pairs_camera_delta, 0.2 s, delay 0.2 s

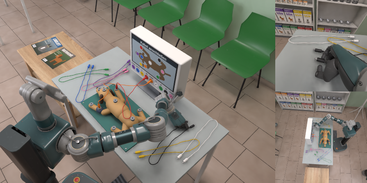R 289 196 1465, 46 44 77, 41 67 -62, 13, tips 18 27 106, 18 66 108, 6 43 74, -10 40 66, -21 39 60. Base. Camera 1209, 0 -67 -74

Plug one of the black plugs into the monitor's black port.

position x=+1 y=+3 z=+2 grip=-8 thumb thumb_x=-1 thumb_y=+5 thumb_z=+0 index index_x=+1 index_y=-5 index_z=+0 middle middle_x=+0 middle_y=+0 middle_z=+0 ring ring_x=+0 ring_y=+0 ring_z=-1 little little_x=+0 little_y=+0 little_z=+0 | base forward=+0 left=+0 turn_left=+0.0
